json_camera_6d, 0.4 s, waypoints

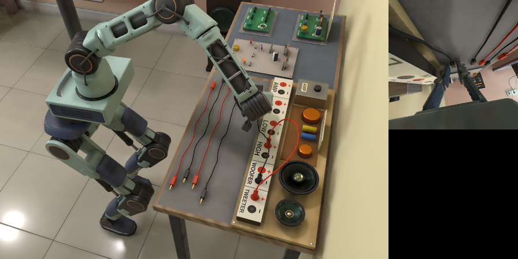R 214 -112 1283, 17 -18 97, -98 -10 15, 21. Base. Camera 1801, -5 -63 -77
{"arm": {"position": [0.214, -0.112, 1.283], "rotation": [-0.072, 0.979, 0.190, -0.984, -0.102, 0.150], "gripper": 0.021}, "base": [0.000, 0.000, 0.000]}

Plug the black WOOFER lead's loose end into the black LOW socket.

{"arm": {"position": [0.214, -0.110, 1.286], "rotation": [-0.072, 0.979, 0.193, -0.983, -0.101, 0.150], "gripper": 0.000}, "base": [0.000, 0.000, 0.000]}
